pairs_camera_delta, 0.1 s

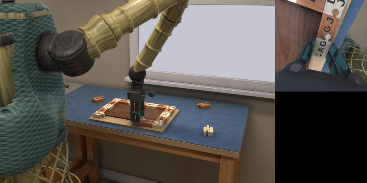R 0 129 1547, 1 95 32, -40 30 -87, 43. Base. Camera 678, -1 -95 -33

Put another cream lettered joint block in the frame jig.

position x=+1 y=+5 z=+2 grip=-9 | base forward=+0 left=+0 turn_left=+0.0
